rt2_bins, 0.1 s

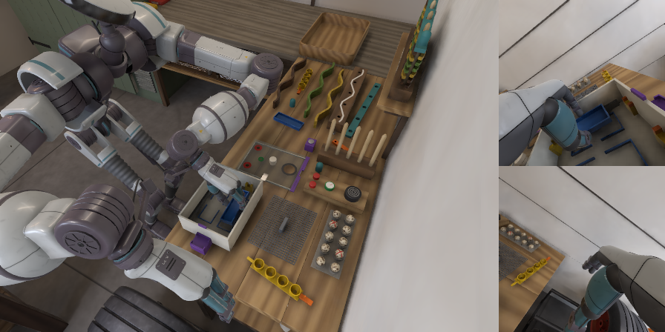R 751 -484 283, -1 0 -100, 100 0 -1, 119, tips 21 -14 152, 30 130 154, 6 130 155. L 649 -166 63, 28 1 -96, -96 -2 -28, 23, tips 22 -29 153, 22 -88 154, 9 -56 79. Base. Camera 930 -586 880, -29 56 -78, 90 44 -2

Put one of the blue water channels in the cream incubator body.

0 128 128 128 128 128 128 0 128 128 128 128 128 128 128 128 128 128 128 127 128 128 128 239 128 128 128 128 128 128 128 128 128 128 128 128
